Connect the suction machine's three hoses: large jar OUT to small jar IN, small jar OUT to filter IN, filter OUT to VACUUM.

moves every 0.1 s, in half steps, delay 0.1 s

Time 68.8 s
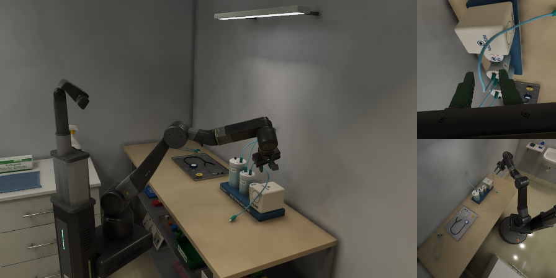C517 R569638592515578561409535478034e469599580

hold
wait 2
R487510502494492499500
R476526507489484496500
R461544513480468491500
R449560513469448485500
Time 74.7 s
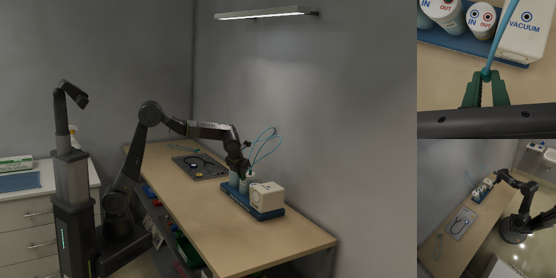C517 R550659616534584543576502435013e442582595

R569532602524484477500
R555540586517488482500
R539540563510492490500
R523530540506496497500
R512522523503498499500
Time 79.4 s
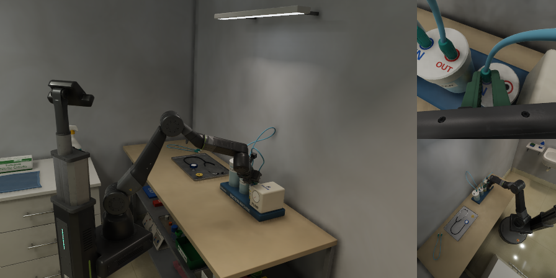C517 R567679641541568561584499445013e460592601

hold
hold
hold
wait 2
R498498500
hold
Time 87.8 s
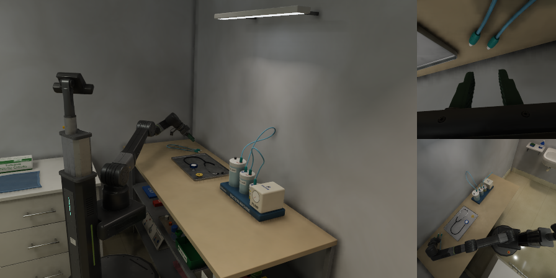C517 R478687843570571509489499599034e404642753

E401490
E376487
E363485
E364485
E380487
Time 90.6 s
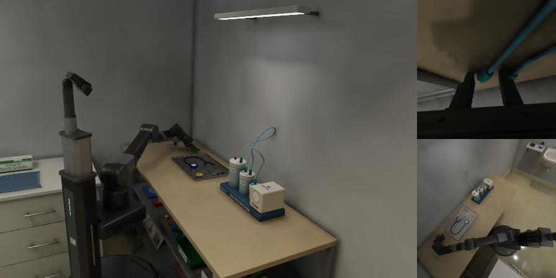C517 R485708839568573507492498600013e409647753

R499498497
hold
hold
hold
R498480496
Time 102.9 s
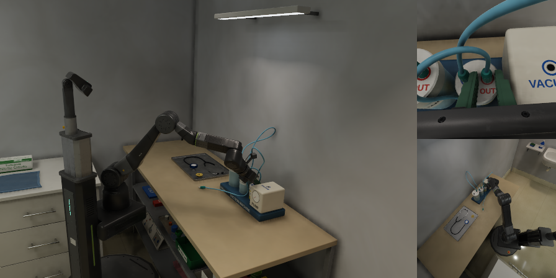C517 R570678634563569535549500413020e451601642

R479472489
R456462484502502501500
R433464482506506509500
R416478488517514522500
R406496500526524537514
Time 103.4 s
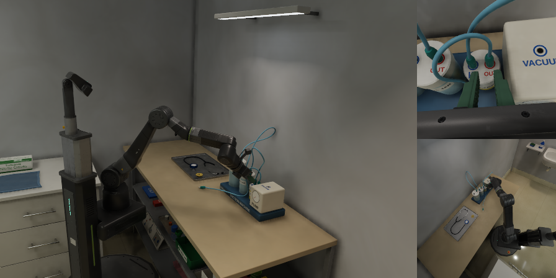C517 R557671630560571536543509410020e441593641

R404510530536530553500
R407514560540534565500
R416514579537538573500
R425512587530540577500
R430512591521542581500
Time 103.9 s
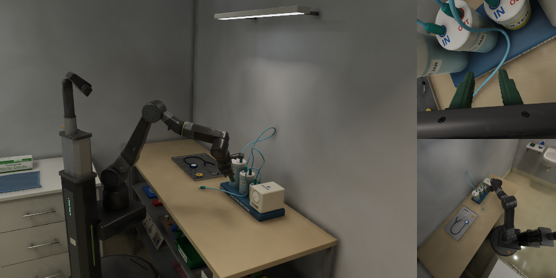C517 R532674648523585547487551415034e435589646

R433512593512542583500
R432512594502542581500
R430512593493540580500
R434508588487532570500
R443508577484522556500
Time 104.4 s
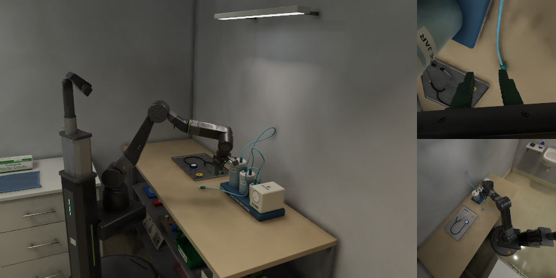C517 R515677671478587543432518429034e440591656

R455506561486512538500
R466504543490506524500
R477502526494502513500
R486500515497500508500
R493500507
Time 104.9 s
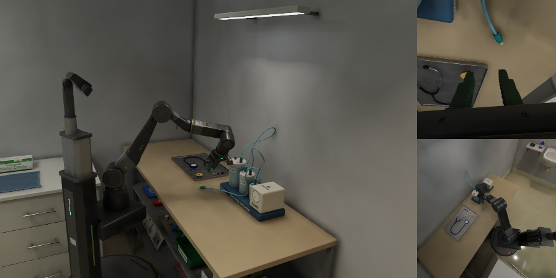C517 R508678680464585538427500431034e442593662

hold
R497498501500500500500
hold
R497500501498500499496
R493512500498494496500
R485526498497484493500
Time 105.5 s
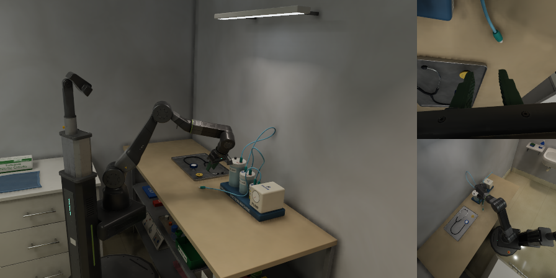C517 R507680681464586536430500429034e442593663

R476550497491472488500
R469572497487462483500
R466584498487460483500
R467584496488464485500
R475570499492478490500
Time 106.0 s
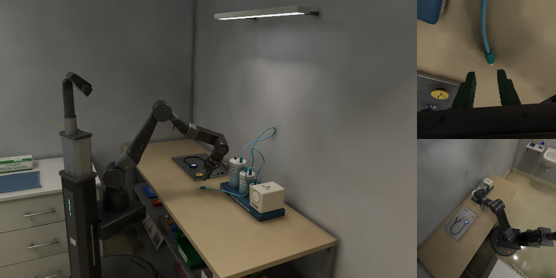C517 R500698680467593517454500411030e441593669

R483552501
R491534499
R494518501
R496508500
R497502501
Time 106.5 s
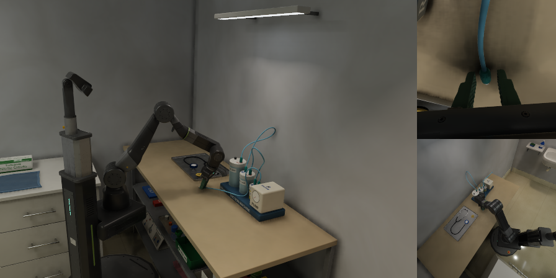C517 R498708680469594515457500410030e443595670

hold
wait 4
R494498501
hold
hold
hold
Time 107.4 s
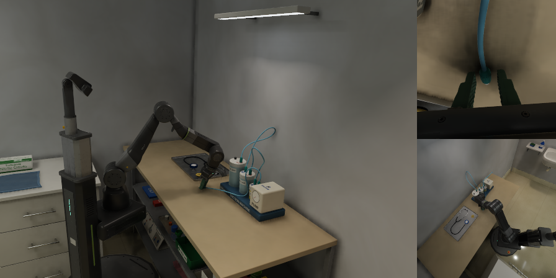C517 R498707680469594515456500410030e443595670

R498498499500498500470
hold
hold
hold
hold
hold
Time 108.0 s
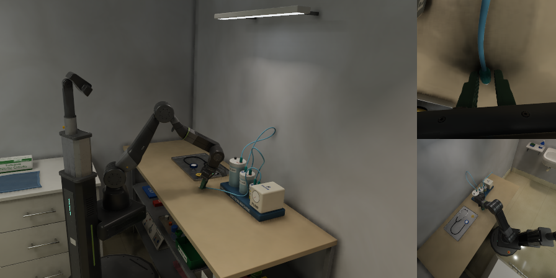C517 R498707680468594515457500410013e443595670

hold
hold
R498490499
R499476497
R501452487503500495500
R506426468507500488500
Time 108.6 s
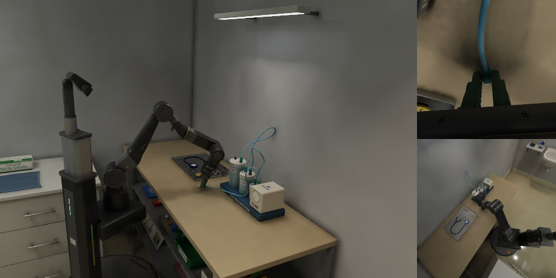C517 R498702679470594515457501410013e440593669

R508408449512500477500
R513400433517500466500
R520398423517496457500
R524400416515494453500
R533410412512492451500
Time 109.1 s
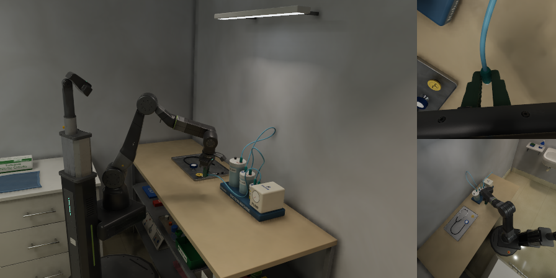C517 R503676661501596529464527411013e419580656

R548422407505490449500
R565438406501488449500
R580456408497486451500
R592474411492486453500
R599488416488484455500
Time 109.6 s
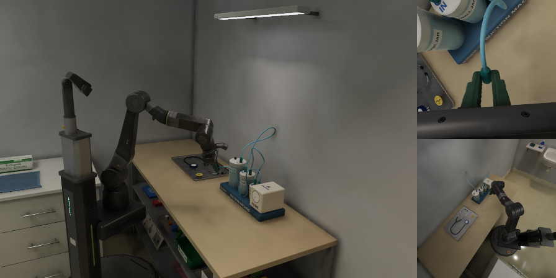C517 R522662636539586532491538408013e417580648

R603496420484484457500
R608498428481484458500
R613498438480482460500
R621498453478482460500
R625500469478484463500
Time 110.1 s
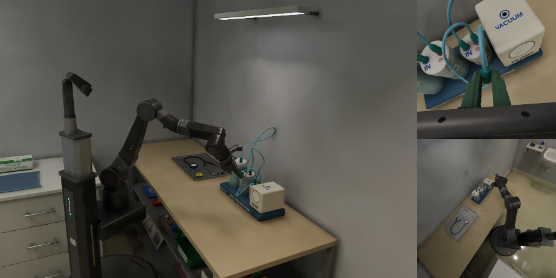C517 R556661616566570527521517404013e434589639

R621500488481484467500
R603500500485486472500
R577498508488490478500
R552498511492494486500
R531498510495496492500
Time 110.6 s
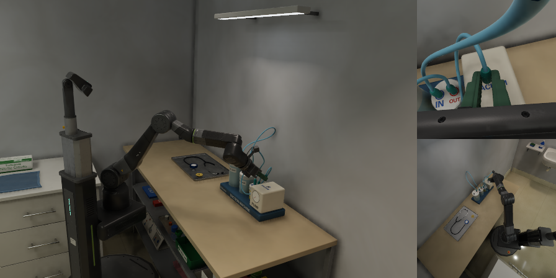C517 R577661615576560526532501405013e449600636

R516498505
R505498503499500497500
hold
hold
hold
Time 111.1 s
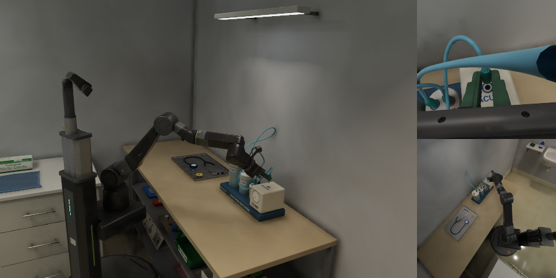C517 R579661616577558526533500405013e450602636

hold
hold
hold
R497508501
R497518501501500498500
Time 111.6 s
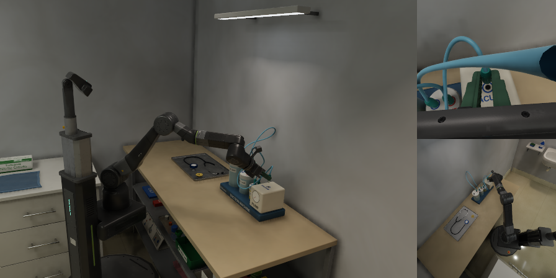C517 R579662616577558526533500406013e451602636

R499522502
R499518502
R497516501
R497516501
R497516501
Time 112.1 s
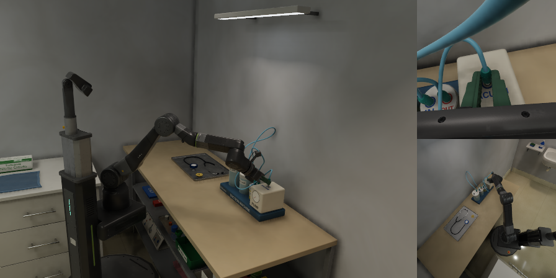C517 R579667616577558527533500406013e452603635

R497518501
R497526501
R497534501
R497538501
R497542501
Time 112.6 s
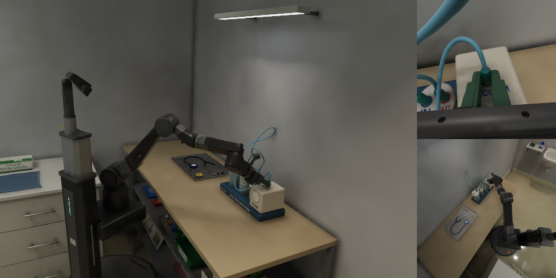C517 R579669616579555527533499405013e452603635

R497544501
R497540501
hold
hold
R497522501
R497506501
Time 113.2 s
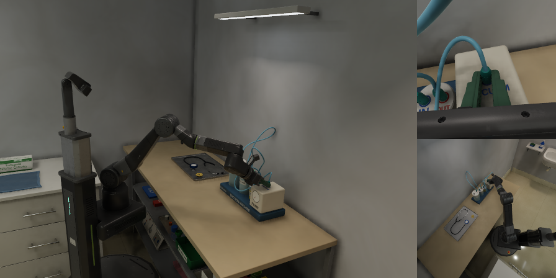C517 R580670616579554527533499405013e452604635

R497498501
R497494501
R496492500
hold
R496492500
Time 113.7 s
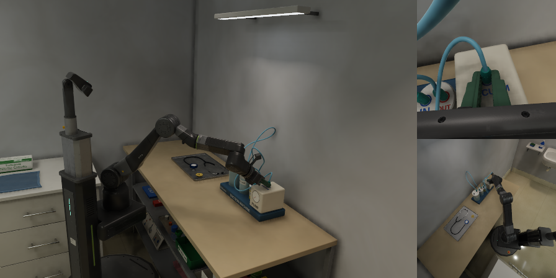C517 R580670616577558527533500406013e452604635

hold
R497496501
hold
hold
hold
R497498501
hold
hold
hold
R497498501500500500510
R497498501500500500506
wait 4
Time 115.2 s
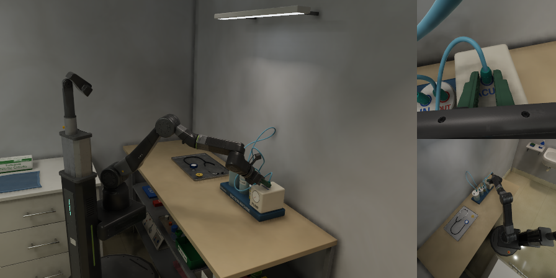C517 R580670616577558527533500406019e452604635

hold
R492490497
R478478494
R460462485
R442446471500500500531
R432438458
